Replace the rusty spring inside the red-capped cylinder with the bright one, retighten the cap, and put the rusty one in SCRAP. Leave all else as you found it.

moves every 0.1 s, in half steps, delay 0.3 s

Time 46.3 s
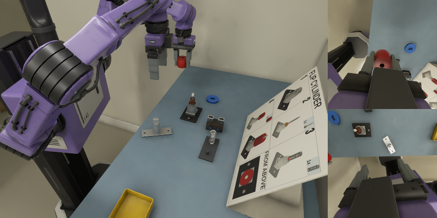C539 R490585401500600500471500404087e448546330 L513608461500600499592500461044e440542503

R591570545500594497489 L497500520e499526517
R585572543500598497500 L498500506502502501500
R575574537501596498500
R553568526501578498500
R532554514501556498500
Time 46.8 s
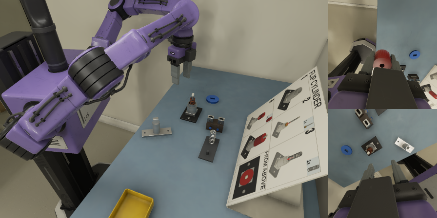C539 R510600411499600499425499434051e458556346 L510608477501600500586499449044e439561521

R514534505500530497500
R503516502501514498500
R500506500
R500502500501502498500
hold
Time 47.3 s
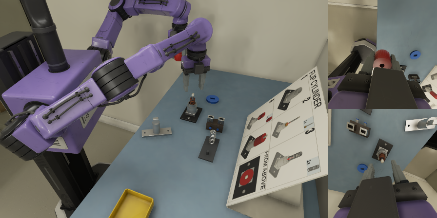C539 R521614416499600500402499482051e463566356 L510608477500600500586500449044e439561521

hold
hold
R500514500500500500495
R500532500500500500488
R500556500
